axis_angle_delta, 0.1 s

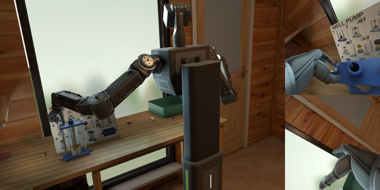R 399 -432 472, 75 65 12, 66 -74 -16, 81, tips 13 -10 103, 18 89 104, 3 90 105, -11 90 102, -24 88 86. L 364 613 222, 8 -14 -99, -87 -49 0, 21, tips 13 -16 105, 13 -63 105, 6 -37 63, -8 -34 55, -18 -33 50. Base. Camera -877 753 656, 85 -46 -26, -50 -86 -8

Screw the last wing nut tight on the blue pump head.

right position: 0.0 0.0 0.0; rotation: 0.93 0.36 0.09 0.1
left position: 0.0 -0.1 0.3; rotation: 0.86 0.52 0.00 8.9; thumb: 0.0 0.1 0.0; index: 0.0 0.0 0.0; middle: 0.0 0.0 0.0; ring: 0.0 0.0 0.0; little: 0.0 0.0 -0.1
base: 0.0 0.0 0.0
